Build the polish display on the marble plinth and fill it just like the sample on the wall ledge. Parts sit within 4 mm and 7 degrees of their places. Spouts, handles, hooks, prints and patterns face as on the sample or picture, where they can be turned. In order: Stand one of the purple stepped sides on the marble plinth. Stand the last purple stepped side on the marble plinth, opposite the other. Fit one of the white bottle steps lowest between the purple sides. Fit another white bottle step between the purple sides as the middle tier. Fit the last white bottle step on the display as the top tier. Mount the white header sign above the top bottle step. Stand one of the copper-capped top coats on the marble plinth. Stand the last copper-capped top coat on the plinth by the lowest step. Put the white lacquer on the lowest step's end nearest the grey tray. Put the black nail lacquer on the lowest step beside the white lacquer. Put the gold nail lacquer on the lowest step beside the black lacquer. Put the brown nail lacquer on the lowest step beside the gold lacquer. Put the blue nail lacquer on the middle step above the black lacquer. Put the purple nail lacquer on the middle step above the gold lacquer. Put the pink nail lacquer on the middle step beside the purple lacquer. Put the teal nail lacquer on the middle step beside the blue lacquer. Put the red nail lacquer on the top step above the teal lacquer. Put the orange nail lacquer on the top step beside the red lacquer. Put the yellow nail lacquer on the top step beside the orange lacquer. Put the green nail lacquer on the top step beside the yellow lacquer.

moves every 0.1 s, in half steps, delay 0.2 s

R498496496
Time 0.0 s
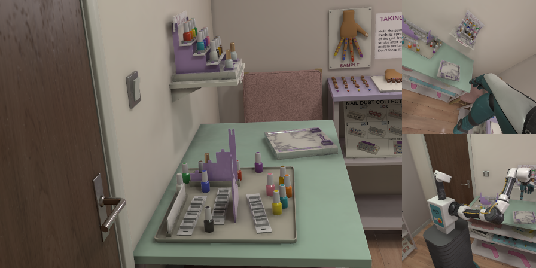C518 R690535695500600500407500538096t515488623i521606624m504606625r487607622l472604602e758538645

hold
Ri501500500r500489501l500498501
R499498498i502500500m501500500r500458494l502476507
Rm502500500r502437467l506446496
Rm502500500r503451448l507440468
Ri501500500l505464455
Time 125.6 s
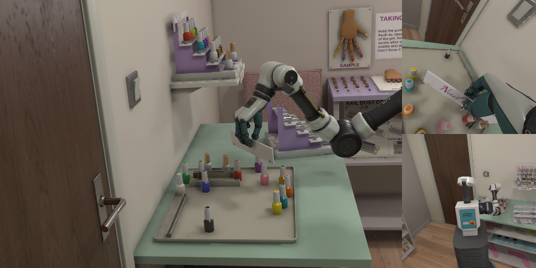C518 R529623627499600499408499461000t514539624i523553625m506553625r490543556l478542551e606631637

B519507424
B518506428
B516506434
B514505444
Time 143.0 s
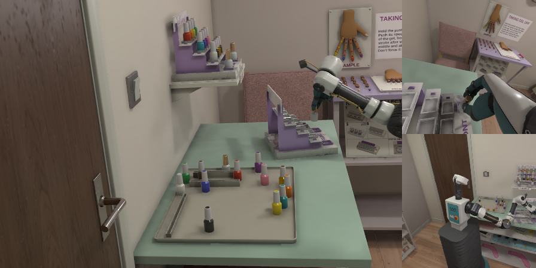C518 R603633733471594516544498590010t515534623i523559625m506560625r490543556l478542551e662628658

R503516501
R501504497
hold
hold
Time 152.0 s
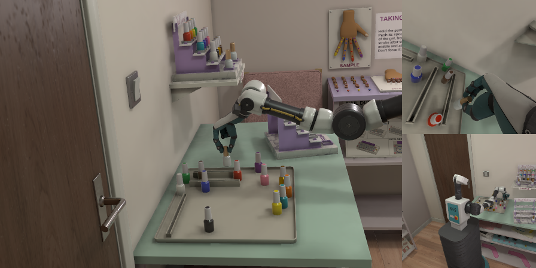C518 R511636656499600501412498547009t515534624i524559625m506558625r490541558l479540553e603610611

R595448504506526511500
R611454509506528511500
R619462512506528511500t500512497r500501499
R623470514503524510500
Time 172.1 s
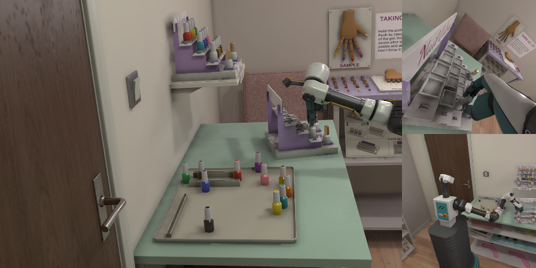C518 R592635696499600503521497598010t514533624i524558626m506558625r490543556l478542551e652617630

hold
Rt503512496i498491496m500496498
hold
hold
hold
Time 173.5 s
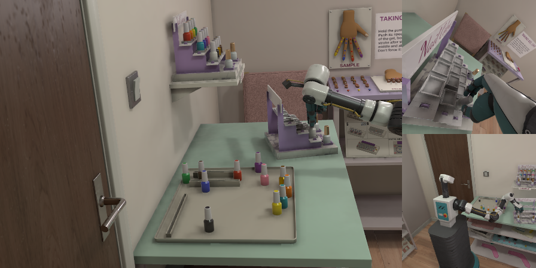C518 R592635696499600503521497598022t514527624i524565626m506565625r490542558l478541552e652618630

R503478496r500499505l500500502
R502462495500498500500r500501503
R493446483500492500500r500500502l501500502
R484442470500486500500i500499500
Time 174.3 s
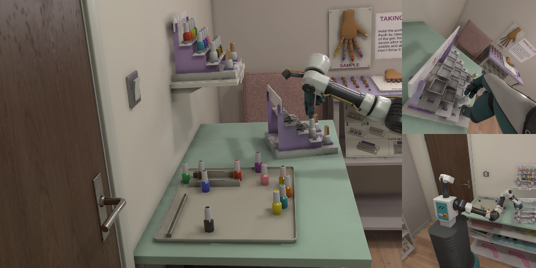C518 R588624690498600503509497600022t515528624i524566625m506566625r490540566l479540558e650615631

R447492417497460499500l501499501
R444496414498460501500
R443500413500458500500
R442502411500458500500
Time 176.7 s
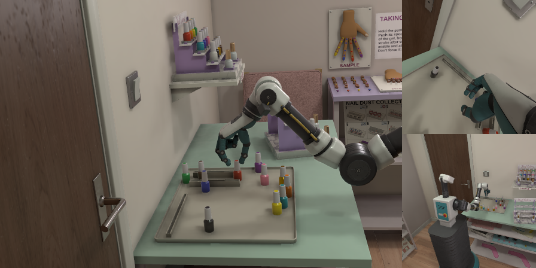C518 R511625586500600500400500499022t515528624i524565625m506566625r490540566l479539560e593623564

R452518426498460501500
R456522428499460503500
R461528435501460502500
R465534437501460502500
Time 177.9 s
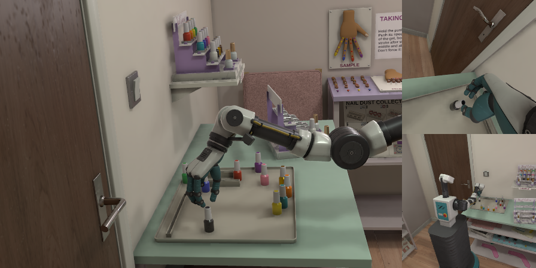C518 R492640559500600500416500445022t515528624i524565625m506566625r490540566l479539560e586610557

hold
hold
R504516498t500504500i500495500m500496500
R504534498
R504542498t500504500i500494500m500495500
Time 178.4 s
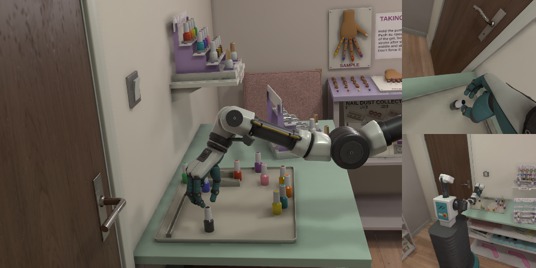C518 R492640559500600500416500445022t515528624i524565625m506566625r490540566l479539560e586610557

R504532498t500503500i500494500m500495500
R502516499t500503500i500494500m500495500
R504506498t500501500i500499500m500500499
Rt500506499i499498499m500499499l500500499
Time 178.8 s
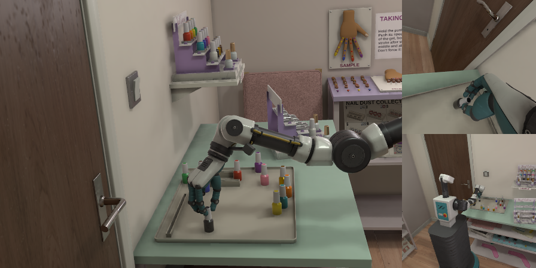C518 R492647559500600500416500445012t515532624i524558626m506560625r490540566l479539560e587612557

Rt501511496i499496497m500497498r500500497l500500497
Rt501513496i498494497m500495498
Rt501511496r500500497l501500497
Rt501512496i499493498m499494498r500500497l501501497
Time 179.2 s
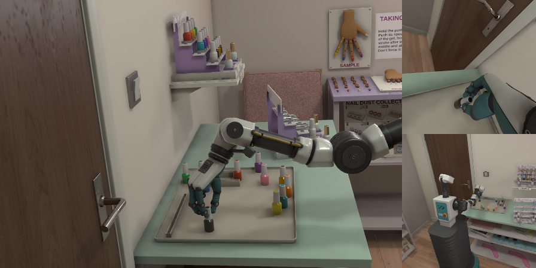C518 R492648559500600500416500445010t515533624i524558625m506560625r490540564l479539558e587613557

R502486499i499493498r500500497
R504470503500502500500r500500497l500500498
R512450514501508502500m500494498r500500497l500500498
R524438533501516502500
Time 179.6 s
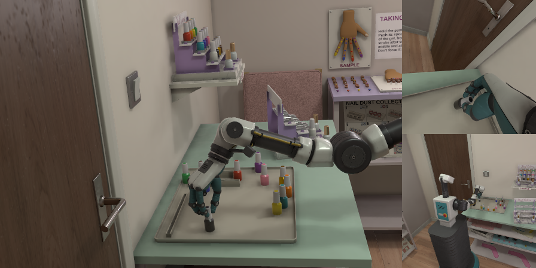C518 R492646559500600500416500446009t515534624i524557625m506560625r491540560l479540554e587612557

R540436554501526502500
R550436573501534502500t501511497r499501499l500501499
R556444586500538500500
R558448589500540500500
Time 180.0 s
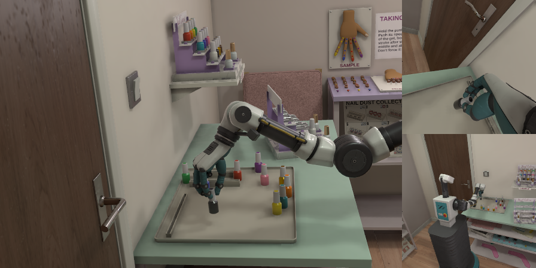C518 R499634569498600500409499460010t515534624i524557625m506559625r490540558l479540552e590618560

R559454591500542500500r500501499l500501499
R561456590501542502500
R563458593501542502500
R563460593500542500500r500502499
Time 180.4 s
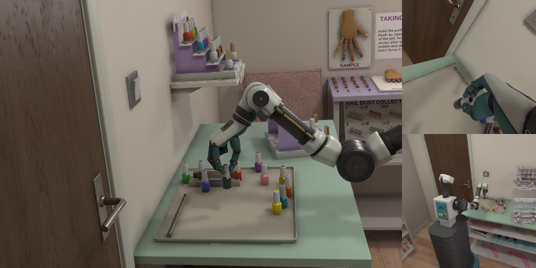C518 R510626587498600501401498487010t515533624i524557625m506559625r490541557l478541551e594624568

R564462595500542500500
R564462595500542500500
R566464594500542500500
R567466593500542500500
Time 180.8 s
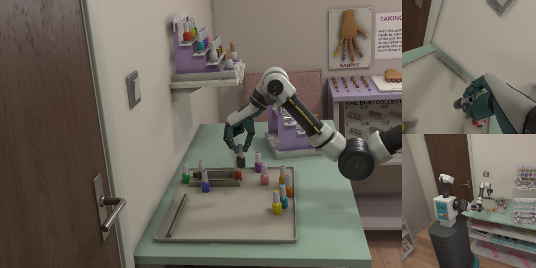C518 R522619607497600501401497515010t515533624i524557625m506559625r490543556l478541551e599626580

R567470593500542500500
R568470595500542500500
R570472594498540501500
R572474593498540501500
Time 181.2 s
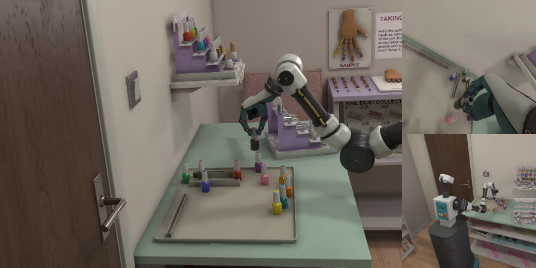C518 R535613626497600501410497543010t515533624i524557625m506559625r490543556l478541551e605626594

R574476594500542500500
R576476593500542500500
R575478591500542500500
R576482589500540500500
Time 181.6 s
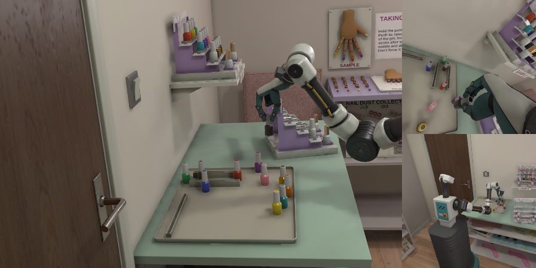C518 R549609645497600501425497566010t515533624i524557625m506559625r490543556l478541551e616623609

R576484589500542500500
R575486587500542500500
R572488584500542500500
R567490580500540500500
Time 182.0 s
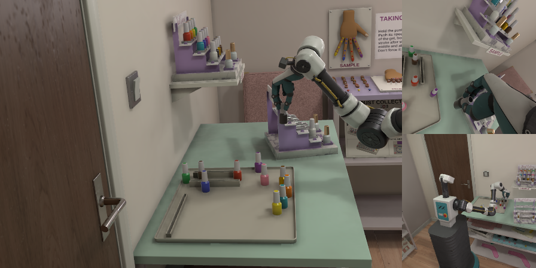C518 R564607663497600501447497585010t515533624i524557625m506559625r490543556l478541551e629618621

R562492576497542499500
R558494571497542499500
R552498570500542500500
R546500566502542499500
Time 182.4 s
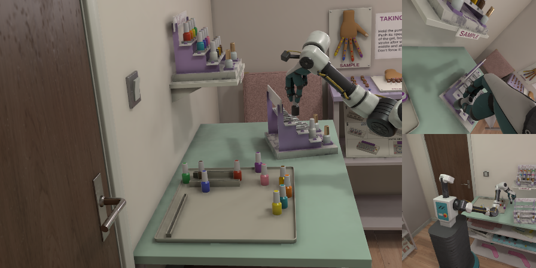C518 R576606679497600500473499596010t515533624i524557625m506559625r490543556l478541551e636613628

R541500560500542500500
R536504556499542498500
R531508554499542498500
R527514551501540497500
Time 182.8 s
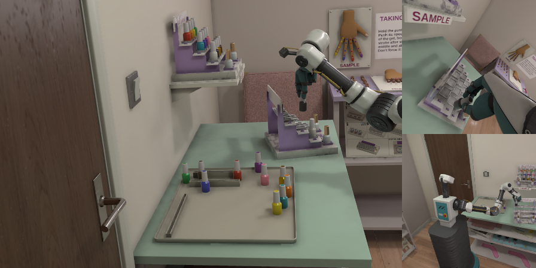C518 R584607692498600500502500600010t515533624i524557625m506559625r490543556l478541551e635609628

R524524550502540499500
R522536547502542499500
R518554543500538500500
R513574534500532500500
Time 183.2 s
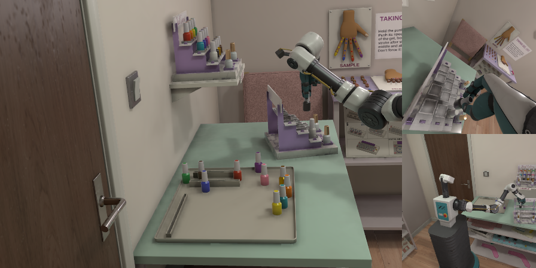C518 R589612703499600500530500596010t515533624i524557625m506559625r490543556l478541551e628606627

R511580521502522499500
R507568510502512499500
R506544503
R504522498
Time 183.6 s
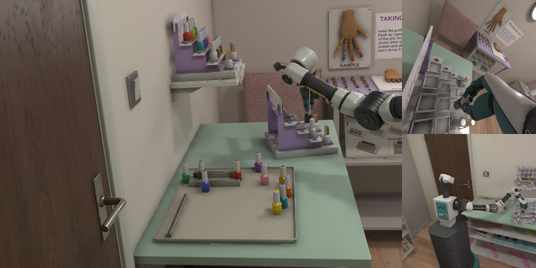C518 R591627708499600500545500589010t515533624i524557625m506559625r490543556l478541551e626608625

R503508496500500500500
Rt500512496
hold
R503496496
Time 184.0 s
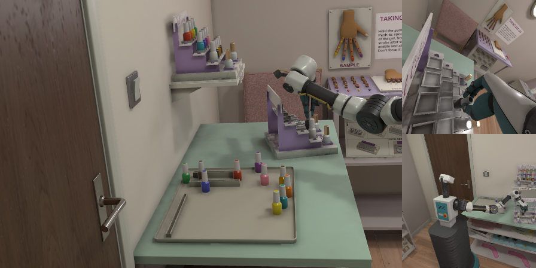C518 R591631708499600500545500589010t515534624i524557625m506559625r490543556l478541551e627610625

hold
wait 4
R504496495
hold
hold
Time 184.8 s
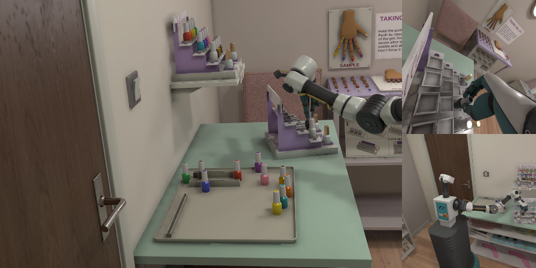C518 R591631708499600500545500589009t515534624i524557625m506559625r490543556l478541551e627610625

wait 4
R503496496
R501500497501500502500
R501504497502500504500
R503508496
R503508496
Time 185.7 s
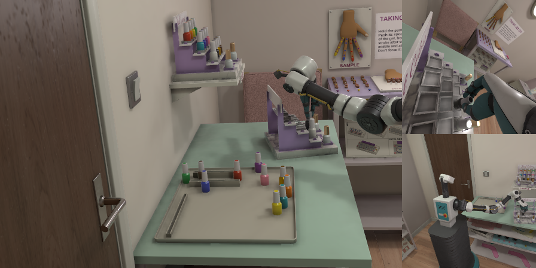C518 R591631708499600501545500589009t515534624i524557625m506559625r490543556l478541551e628611625

R503508496
R503508496
R503504496
R503500496
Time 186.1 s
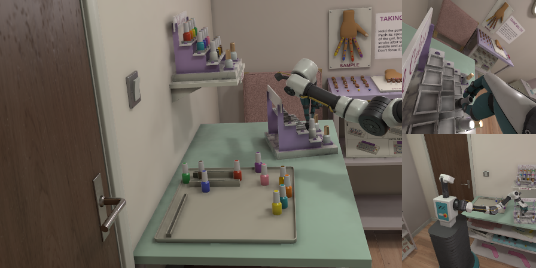C518 R591634708498600501545500589009t515534624i524557625m506559625r490543556l478541551e629612625

hold
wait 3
Rt501511496i499494498
Rt501505499i499497500m500497499
Rt500499500i500501500m500501500
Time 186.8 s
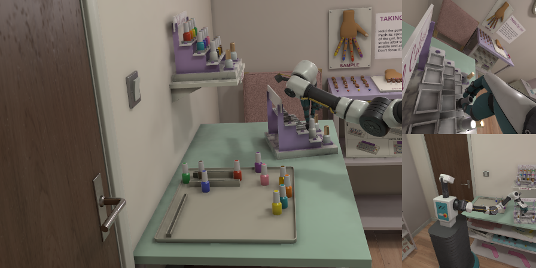C518 R591635708498600501545500589009t515534624i524557625m506559625r490543556l478541551e630612625

Rt500498500i500503500m500503500
Rt500496500i500505500m500505500
Ri500504500m500504500
Rt500497500
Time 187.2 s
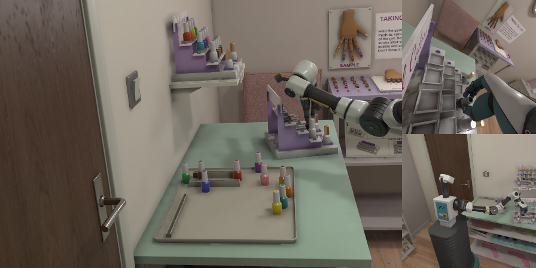C518 R591635708498600501545500589016t515531624i524560626m506562625r490543556l478541551e630612625

Rt500499500i500504500m500501500r500499501l500499501
Rm500501500r500497503l500499504
R503484496r500498506l500499503
R502468495500498500500l501499505
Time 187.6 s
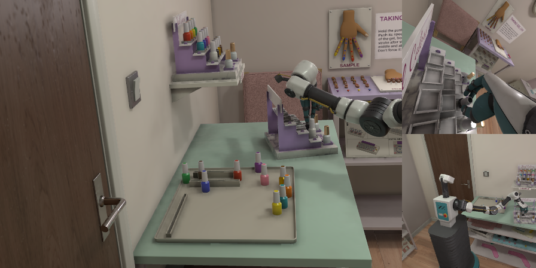C518 R591635708498600501545500589022t515528624i524565626m506565625r490541557l478541553e630612625

R497454486500490500500r500500503l501499504
R491448475500478500500r500500502l501499504
R487454462500466500500r500500502l500500502
R482460453500460500500r500500502
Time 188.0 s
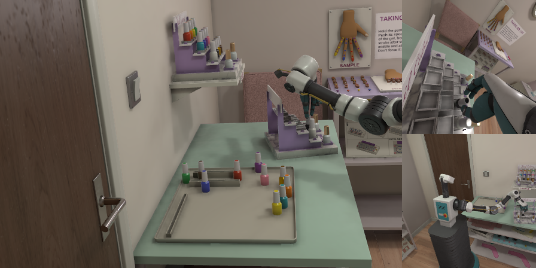C518 R590628706498600501539500592022t515528624i524566626m506565625r490540563l479539558e630611626

R480468445500460500500r500500502l500500501
R477474435500460500500r500500502
R472482422500460500500
R468488409500460500500
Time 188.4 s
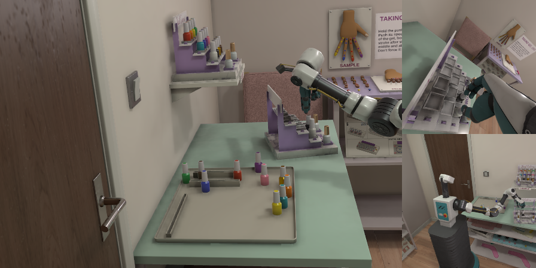C518 R586622696498600501513499599022t515528624i524566626m506566625r490540565l479539560e639614628

R464494401498460501500
R462498398498460501500
R462500402497460499500
R462502407499460498500
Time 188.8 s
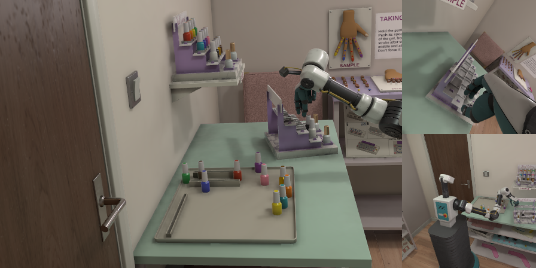C518 R579621678498600501486499599022t515528624i524566626m506566625r490540566l479539560e647618628

R463502418500460500500
R464502424498460501500
R465502430498458501500
R467502434500460500500
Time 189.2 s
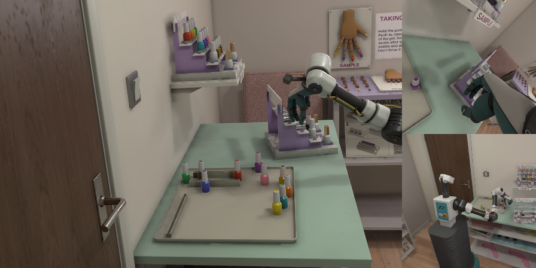C518 R571622660499600500456500590022t515528624i524566626m506566625r490540566l479539560e646623626

R469504437500460500500
R469504437500460500500
R470506439500460500500
R470506439500460500500
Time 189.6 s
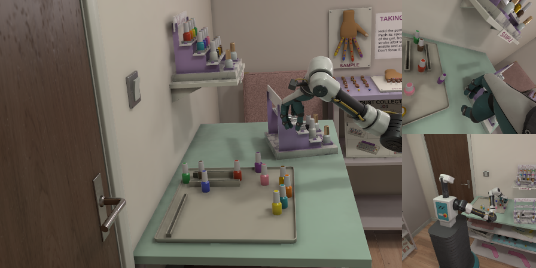C518 R566624649499600500436499577022t515528624i524566626m506566625r490540566l479539560e643627622

R471510441500460500500
R472514438500460500500
R474520437500460500500
R475524436500460500500
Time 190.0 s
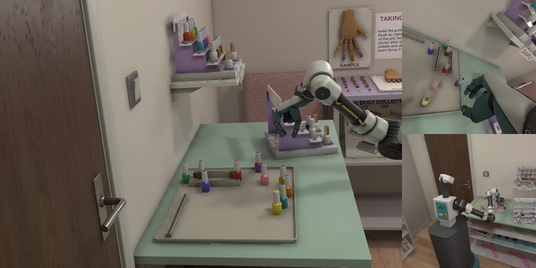C518 R560626638500600500418500557022t515528624i524566626m506566625r490540566l479539560e640632617

R478528437500460500500
R477534435500460500500
R482538444500466500500
R487540459500476500500
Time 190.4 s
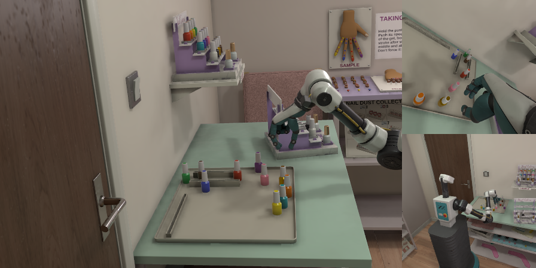C518 R555632626500600500405500532022t515528624i524566626m506566625r490540566l479539560e637637611

R494532476500486500500
R499518489
R501506497
hold
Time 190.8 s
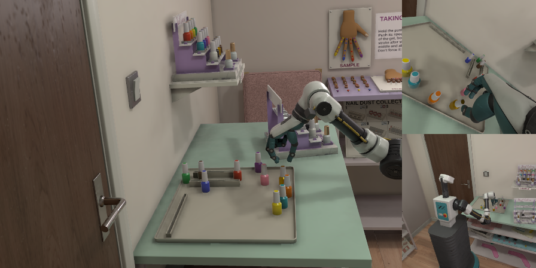C518 R553639620500600500402500520022t515528624i524566626m506566625r490540566l479539560e638641606

R501498497
hold
hold
hold
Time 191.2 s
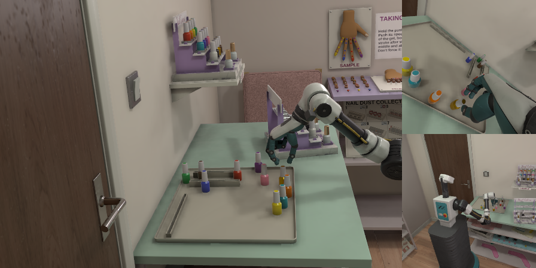C518 R553640620500600500402500521022t515528624i524566626m506566625r490540566l479539560e638642606

hold
hold
hold
R500496500
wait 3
R501514497t500504500i500494500m500496500
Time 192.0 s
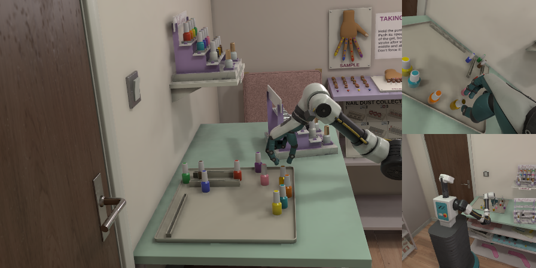C518 R553640620500600500402500521022t515528624i524566626m506566625r490540566l479539560e638642606

R500532500
R502540499t500504500i500494499m500496500
R502532499t500503500i500494499m500495500
R501518497t500503500i500497500
Rt500499500i499501500m500495500
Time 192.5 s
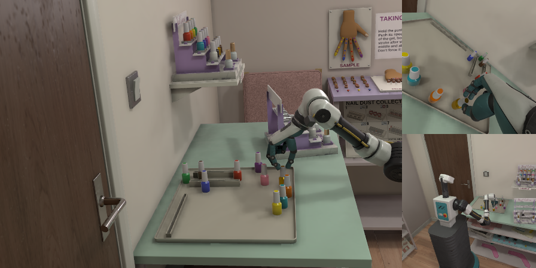C518 R553646621500600500402500520013t515532624i524559625m506561625r490540566l479539560e641644605

Rt501503499i499499499m500500499
Rt501508498i499496499m500498499r500500498l500500498
Rt501510497i499494498r500500497l501500497
Rm500497499r500500497
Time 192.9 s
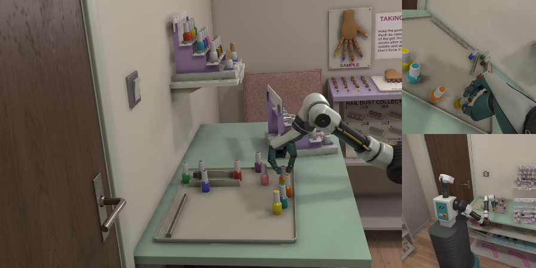C518 R553648621500600500402500521012t515532624i524559625m506558625r490540566l479539560e641644604

Rr500500497l501501497
R503486501t501508498i499495499r500500497
R502470504500502500500r500500497l500500498
R508448519500506500500r500500497l500500498
